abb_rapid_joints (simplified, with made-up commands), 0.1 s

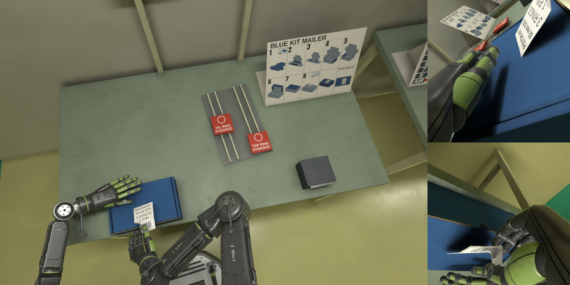R joints 73 18 -108 131 21 -86 -46, 368 8 942, 95 5 -30, -29 42 -86, 22, tips 15 29 125, 20 67 126, 4 65 125, -13 65 122, -27 67 110. L joints 35 23 -33 66 93 -65 -77, 528 83 843, 8 -39 -92, -16 90 -40, 28, tips 56 -104 74, 26 -143 97, 4 -152 103, -17 -145 98, -40 -123 85. Torso joints 476. Base. Camera 275 -224 1945, 32 -9 -94, -28 -96 0
T_ROB_R: MoveAbsJ [72.8,17.7,-108.1,131.5,21.2,-86.4,-45.6], v10, fine, tool0;
T_ROB_R: g_MoveTo 22.0;
T_ROB_R: Set_thumb [14.7,28.9,124.8];
T_ROB_R: Set_index [20.2,67.1,125.5];
T_ROB_R: Set_middle [3.7,64.8,125.4];
T_ROB_R: Set_ring [-12.6,65.4,121.7];
T_ROB_R: Set_little [-27.3,67.2,109.6];
T_ROB_L: MoveAbsJ [35.5,23.0,-33.1,66.3,93.5,-65.1,-76.7], v10, fine, tool0;
T_ROB_L: g_MoveTo 28.4;
T_ROB_L: Set_thumb [55.7,-104.2,74.0];
T_ROB_L: Set_index [26.3,-142.9,96.9];
T_ROB_L: Set_middle [4.1,-152.2,102.7];
T_ROB_L: Set_ring [-17.5,-144.7,97.8];
T_ROB_L: Set_little [-40.4,-123.1,84.9];
Set_torso [476.0];
Set_base [0.0,0.0,0.0];

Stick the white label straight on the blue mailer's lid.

T_ROB_R: MoveAbsJ [72.8,17.7,-108.1,131.4,21.2,-86.4,-45.6], v10, fine, tool0;
T_ROB_R: g_MoveTo 21.1;
T_ROB_R: Set_thumb [14.6,29.0,124.8];
T_ROB_R: Set_index [20.7,65.9,125.5];
T_ROB_R: Set_middle [4.0,65.1,125.4];
T_ROB_R: Set_ring [-12.6,65.5,121.4];
T_ROB_R: Set_little [-27.3,67.3,109.6];
T_ROB_L: g_MoveTo 28.5;
T_ROB_L: Set_thumb [55.7,-104.7,74.2];
T_ROB_L: Set_index [26.6,-143.1,97.1];
T_ROB_L: Set_middle [4.4,-152.6,102.3];
T_ROB_L: Set_ring [-17.8,-144.5,97.9];
T_ROB_L: Set_little [-40.6,-124.0,84.3];
Set_base [0.1,-0.2,0.0];
